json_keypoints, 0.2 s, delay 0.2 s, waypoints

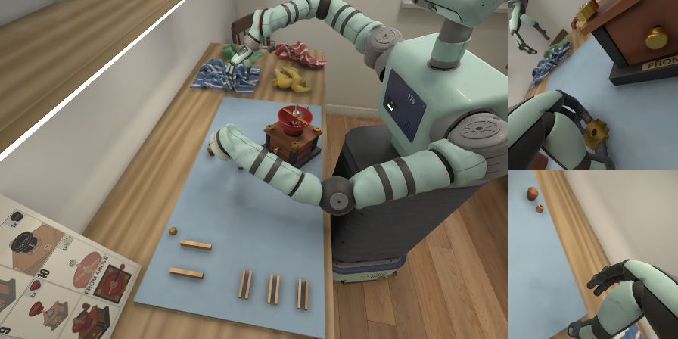R 569 -321 112, 0 0 -100, 97 25 0, 48, tips 13 9 105, 20 70 106, 5 70 105. L 586 7 9, -7 -2 -100, 8 100 -2, 18, tips 14 -17 90, 14 -59 91, 5 -36 59. Camera 598 555 594, -6 -65 -76, -100 9 0
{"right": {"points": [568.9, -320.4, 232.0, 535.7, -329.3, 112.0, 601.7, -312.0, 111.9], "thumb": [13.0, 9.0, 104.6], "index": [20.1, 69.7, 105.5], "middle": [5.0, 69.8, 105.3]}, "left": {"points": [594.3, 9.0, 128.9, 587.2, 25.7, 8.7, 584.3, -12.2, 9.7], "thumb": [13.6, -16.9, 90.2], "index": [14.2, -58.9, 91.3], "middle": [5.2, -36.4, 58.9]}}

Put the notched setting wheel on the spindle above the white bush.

{"right": {"points": [569.4, -320.1, 231.8, 536.1, -329.0, 111.9, 602.2, -311.7, 111.8], "thumb": [13.0, 9.1, 104.6], "middle": [5.9, 70.1, 106.0]}, "left": {"points": [584.5, 9.3, 168.9, 576.6, 19.2, 49.0, 575.0, -3.8, 49.4], "thumb": [14.6, -22.5, 89.1], "index": [15.3, -51.7, 89.1], "middle": [5.2, -36.4, 54.7]}}
